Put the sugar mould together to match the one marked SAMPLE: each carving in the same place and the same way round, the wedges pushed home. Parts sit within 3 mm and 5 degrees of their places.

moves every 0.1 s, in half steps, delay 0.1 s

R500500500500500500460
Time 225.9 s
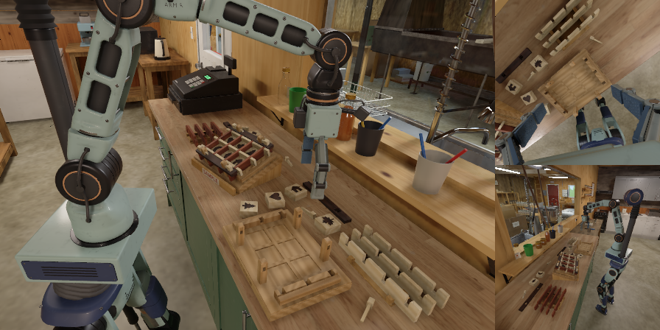C530 R536594398500600501498501400138e450505394

R497496511500500500460
R496488530500500500460
R490486558500498500460
R486488588500496500460
R483494605500494500473
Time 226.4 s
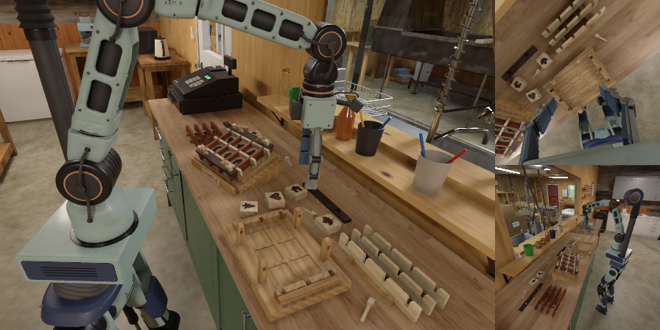C530 R534591407500600501499501400092e449505396

R482496609500494500500
R480498608500494500500
R482500609500494500500
R483506608500494500500
R482512606501494501500
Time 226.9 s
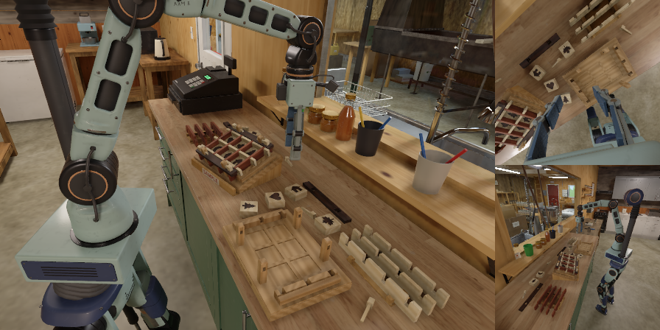C530 R529591437500600500505500400072e449506403

R482524603501492501500
R483542596500492500500
R486564585501494499500
R489580568501494499500
R492592551501494499500
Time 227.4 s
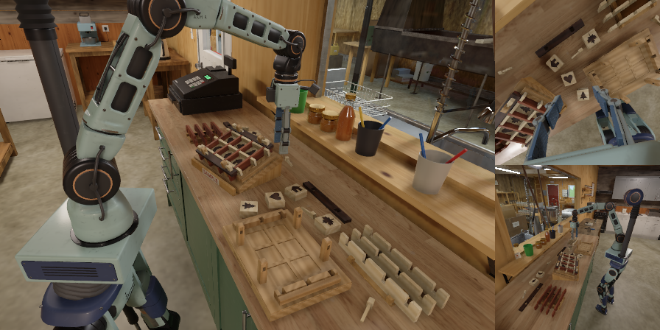C530 R525602463500600499511499401072e455510413

R494600537503494500500
R496602524503494500500
R497598511500496500500
R499578504
R500552500501498499500
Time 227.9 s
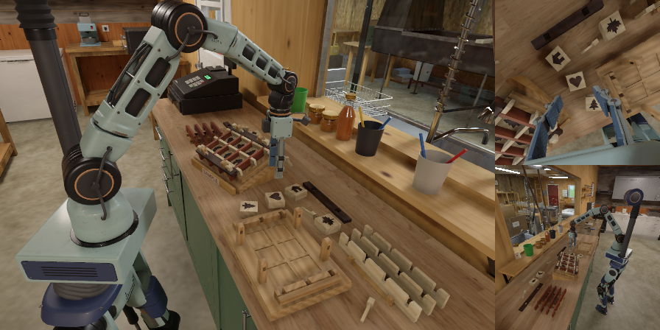C530 R524629471499600499516499401072e463518421

R499528499
hold
hold
hold
hold
R504516501
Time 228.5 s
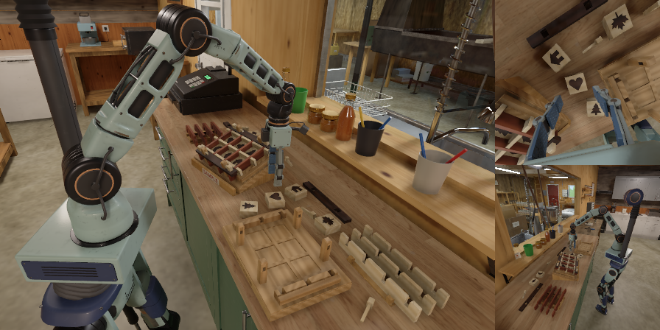C530 R524635471500600500516500401072e465520423

R507532501
R508550503
R507558501
R504564501
R501560501
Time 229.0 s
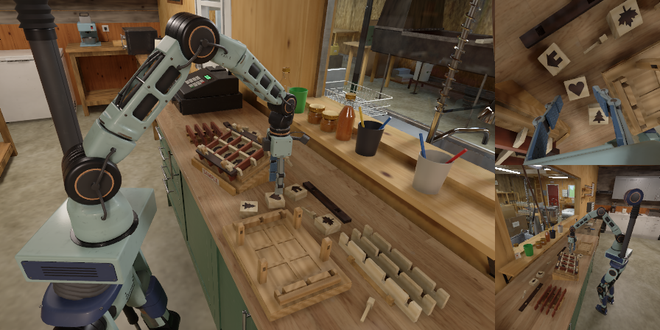C530 R525646471500600500516500401072e471527426

R500548500
R500530500
R499514499
hold
R500500500
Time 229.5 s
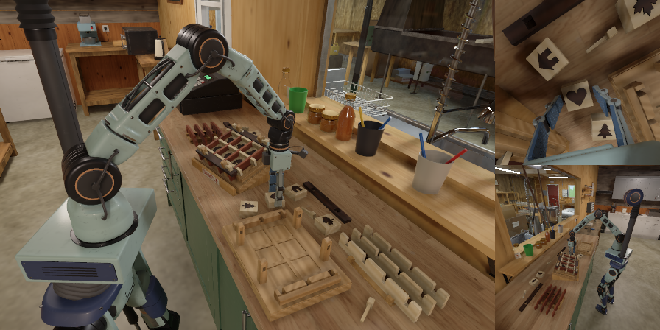C530 R525656471500600500516500401072e473530428

R500500500500500500476
hold
hold
hold
hold
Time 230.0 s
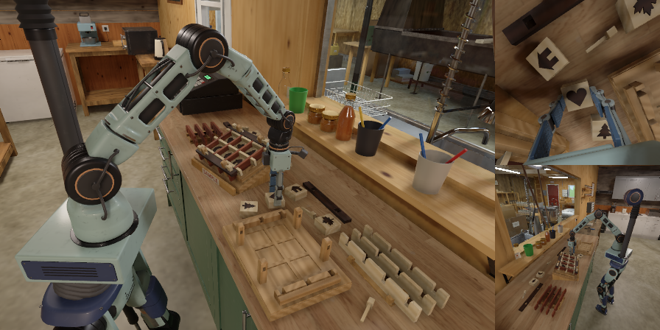C530 R525656471500600500516500401058e473530428

hold
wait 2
R500482500
R501458499500498500500
R501428493500494500500
R500410483501492501500
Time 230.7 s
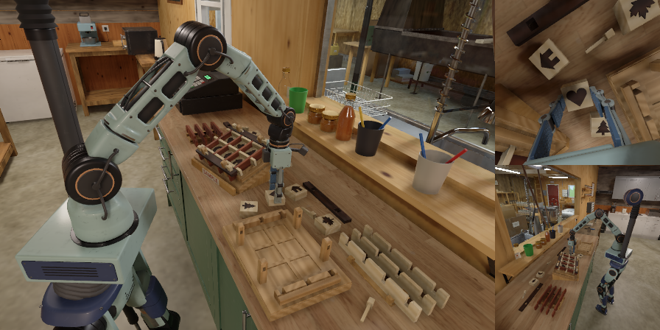C530 R526651471500600500517500401057e472528427

R500406466501492501500
R500414449499490501500
R500434429499488501500
R498458411499488501500
R500480401500488500500
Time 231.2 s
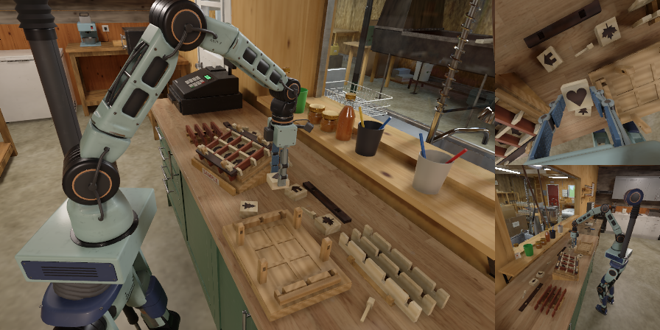C530 R525628460500600500526500403057e463516415

R501496397500488500500
R500510398499490501500
R500522404499490501500
R498542422499492501500
R500556446499494499500
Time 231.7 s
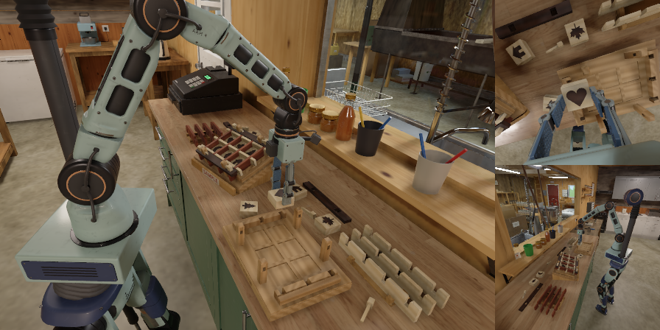C530 R525628432500600501537501407057e458510402

R501554473499496499500
R500538492
R499518499
hold
hold
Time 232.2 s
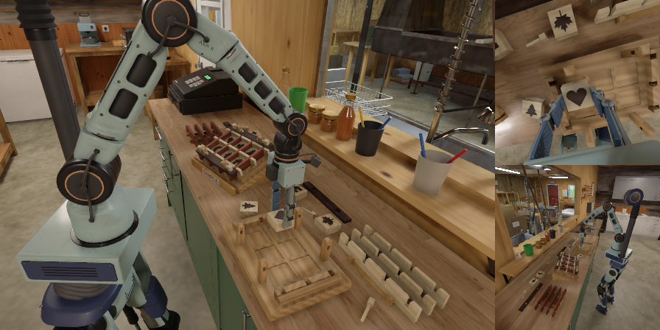C530 R525640425500600500539500408057e463512401

hold
hold
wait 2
R500510500
R500522500500500497500
R500530500501500496500
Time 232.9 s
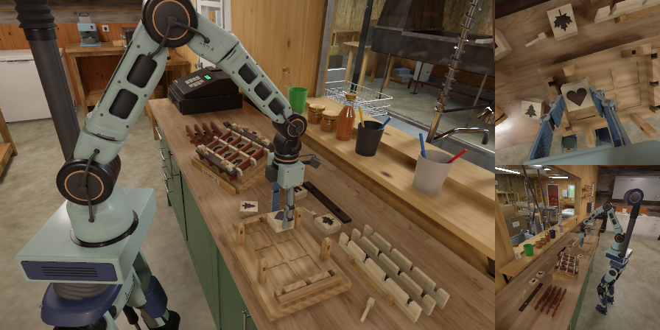C530 R525641425500600500539500408057e463513401

R500532500
R500526500
R500518500
R499510501
R501506501
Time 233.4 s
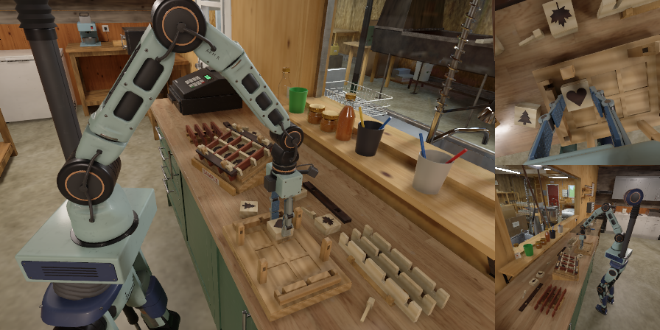C530 R525648425502600501539500408057e467515402

hold
R501500501
hold
hold
R501500501500500500510
R501500501500500500508
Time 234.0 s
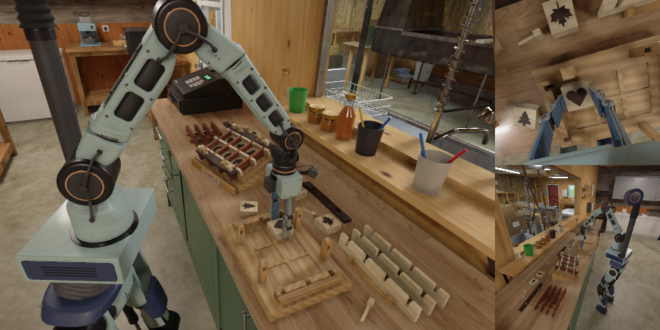C530 R525649425502600501539500408057e467516403

hold
R499500499
hold
hold
hold
R500486500
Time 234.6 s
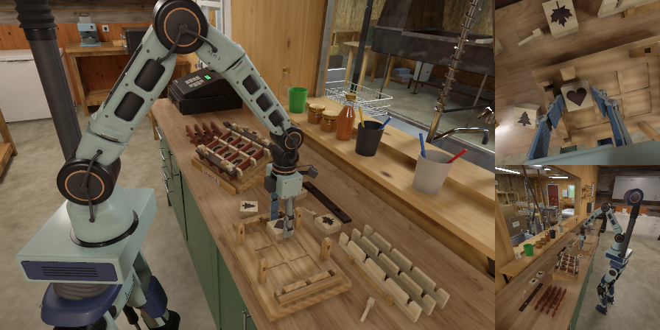C530 R525649425502600501539500408065e467516403

R497470503500500500507
R487462518500506500500
R475464537500514500500
R462476552499520501500
R456488561499524501500
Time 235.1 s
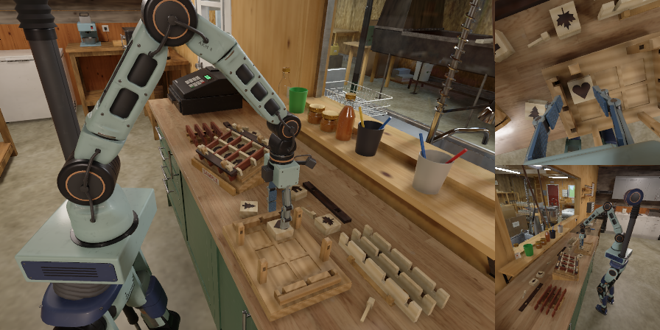C530 R521641430502600501533500406072e460511405

R456496564500528503500
R456498561501530501500
R455502562501528501500
R455504562500526503500
R459510561500524503500
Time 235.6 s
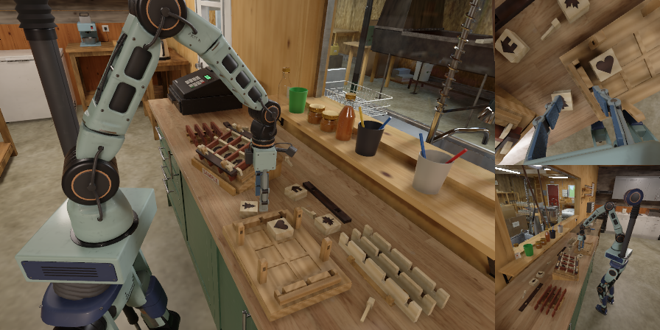C530 R510640446501600500509500400072e455510412

R463516554501520501500
R476522533501510501500
R492524511
R499516501
hold
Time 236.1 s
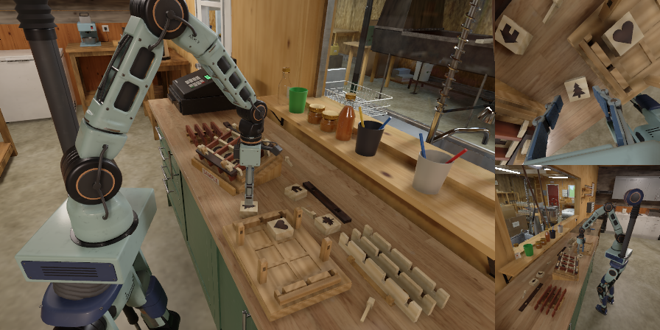C530 R503645457500600500495500400072e455512419

hold
hold
R503512500
R500524500
R500536500
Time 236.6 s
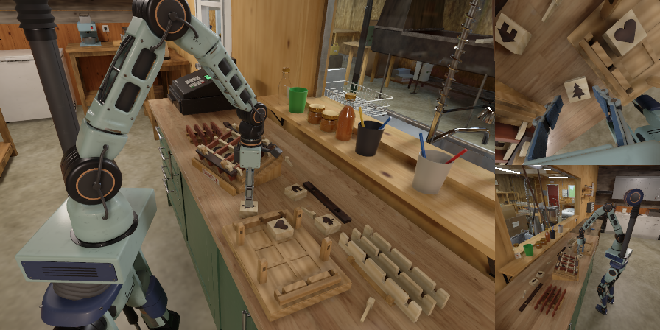C530 R503647457500600500495500400072e457513419

R500544500
R500536500
R500522500
R499510499
hold
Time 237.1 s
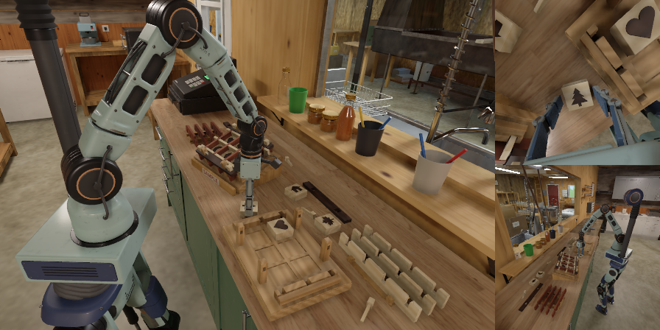C530 R503655457499600500495500400072e461517422

hold
R500500500501502499476
hold
R500500500500500500500
hold
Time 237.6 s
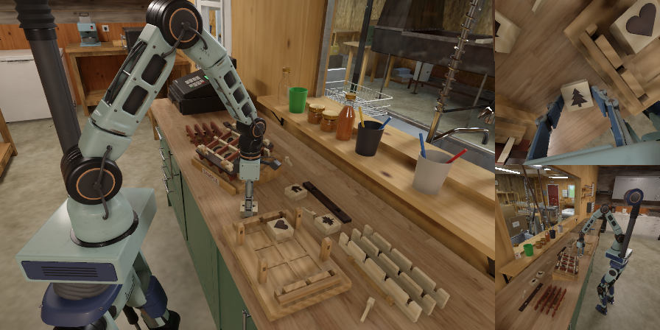C530 R502656457500600501495501400061e461517422

hold
hold
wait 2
R501480499500498500500
R503456494500496500500
R511430480500494500500
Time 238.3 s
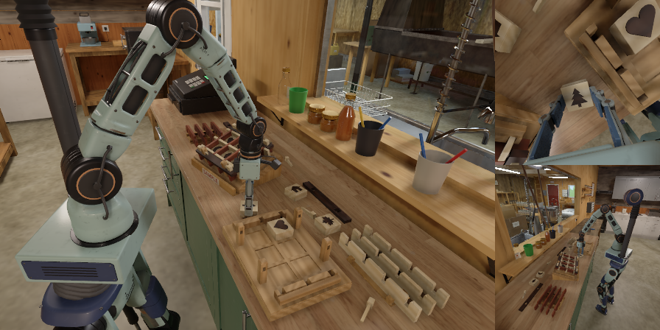C530 R503654457500600501495501400057e460516422

R523418460500490500500
R535430439499486501500
R545450424499482501500
R552468414499480501500
R551482409500482500500
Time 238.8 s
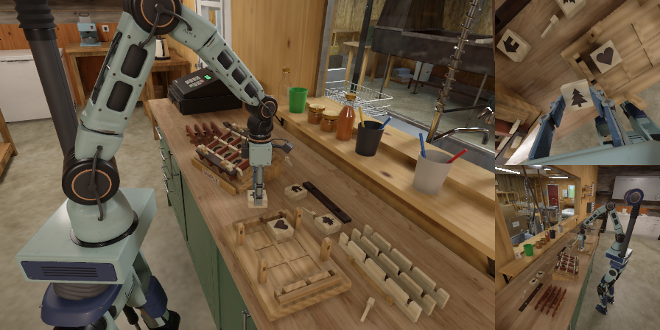C530 R510636444500600501507501400057e453509409

R552492408499482499500
R552496408499480499500
R554500409499480499500
R553502407500482500500
R552504408499482501500
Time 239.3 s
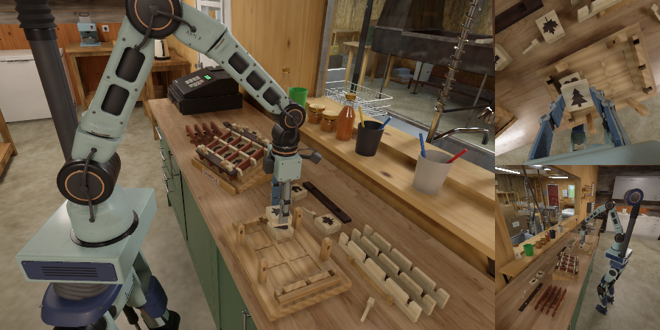C530 R524633419500600501526501403057e458509399

R553504407497484500500
R551510415499488499500
R542516424499490499500
R527526453499494499500
R510530484
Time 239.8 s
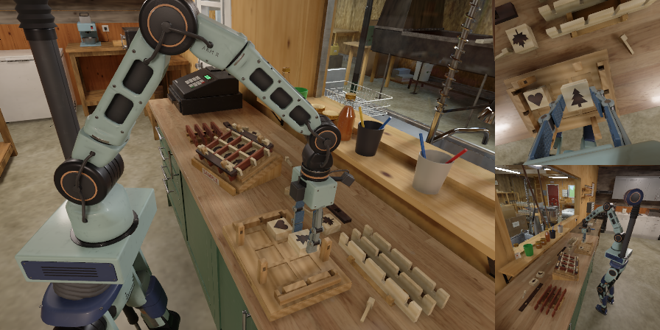C530 R538636395499600500539501408057e467515390

R500518503
R497506503
hold
hold
hold
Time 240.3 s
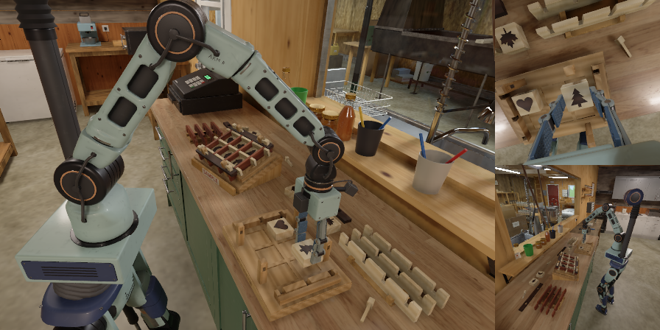C530 R539640393500600500539500408057e470517389

hold
hold
R500510500501500499500
R500522500503500497500
R500530500503500497500
R500530500501500496500
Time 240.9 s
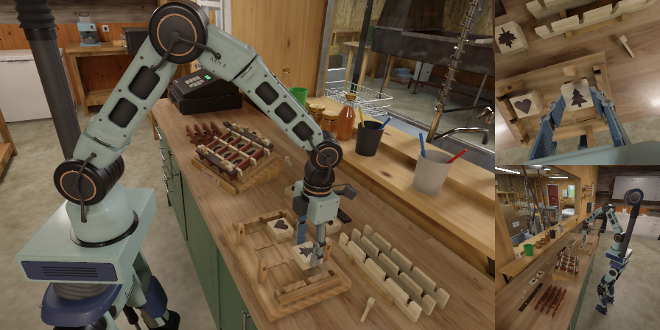C530 R539643393501600501539501408057e471517389

R501526499
R501518499
R501510499
R503506500
hold
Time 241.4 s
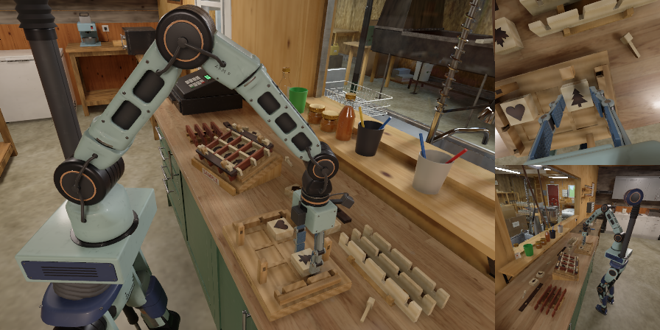C530 R539649393502600502539500408057e473519389

hold
R501502501500500500510
R501502501500500500508
hold
hold
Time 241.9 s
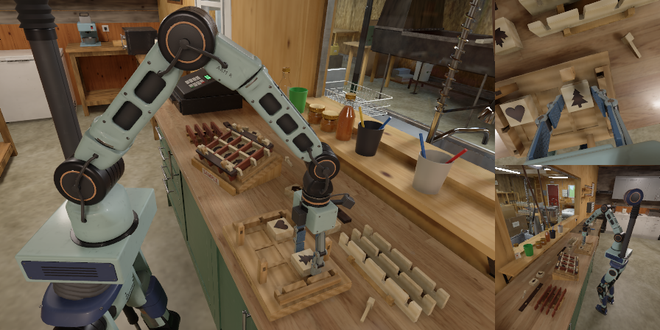C530 R540649393502600501539501408065e474520389

hold
hold
R500482500
R500460503500498500507
R500436514500488500500
R503424531500474500500
